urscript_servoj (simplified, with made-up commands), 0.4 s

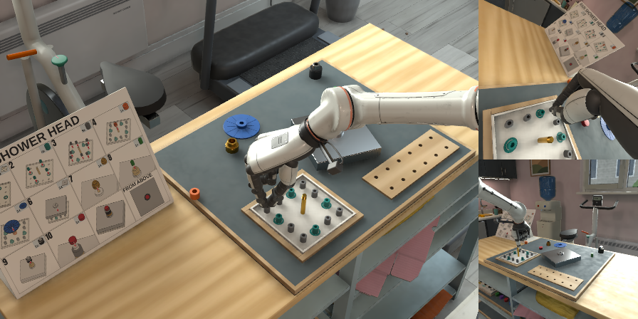R joints -13 5 111 23 41 -65, 589 217 915, 3 1 -100, 71 70 2, 0, tips 21 60 176, 23 76 179, 9 64 90, -14 61 80, -31 59 73. Torso joints 374. Base. Camera -118 938 2008, 54 -48 -69, -67 -74 0
servoj([-0.2336, 0.0817, 1.9321, 0.3989, 0.7079, -1.1260])
rq_move(255)
set_thumb([0.021, 0.060, 0.176])
set_index([0.023, 0.076, 0.179])
set_middle([0.009, 0.064, 0.090])
set_ring([-0.014, 0.061, 0.080])
set_little([-0.031, 0.059, 0.073])
set_torso([0.374])
set_base([0.000, 0.000, 0.0000])

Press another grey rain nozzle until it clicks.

servoj([-0.2462, 0.0954, 1.8909, 0.3205, 0.7599, -1.0696])
rq_move(254)
set_thumb([0.023, 0.071, 0.172])
set_index([0.026, 0.058, 0.173])
set_middle([0.009, 0.064, 0.089])
set_torso([0.372])
set_base([0.000, 0.000, -0.0002])
